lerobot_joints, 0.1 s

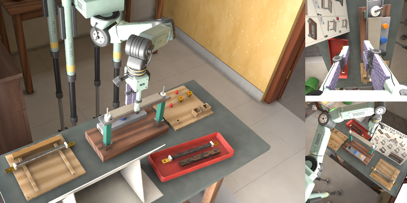R joints -26 115 77 76 68 107 37, 747 -156 300, 0 1 -100, -100 5 0, 32. Torso joints 619. Base. Camera 1525 -690 1166, -58 46 -67, 55 83 10
{"j1.pos": -25.7, "j2.pos": 114.8, "j3.pos": 77.4, "j4.pos": 76.2, "j5.pos": 68.0, "j6.pos": 107.2, "j7.pos": 36.5, "grip.pos": 26, "t1.pos": 618.6, "forward.pos": 0.0, "left.pos": 0.0, "turn_left.pos": 0.0}

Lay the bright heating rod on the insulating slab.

{"j1.pos": -20.8, "j2.pos": 116.3, "j3.pos": 77.4, "j4.pos": 76.6, "j5.pos": 66.3, "j6.pos": 106.9, "j7.pos": 30.0, "grip.pos": 26, "t1.pos": 618.5, "forward.pos": -0.1, "left.pos": 0.1, "turn_left.pos": 0.0}
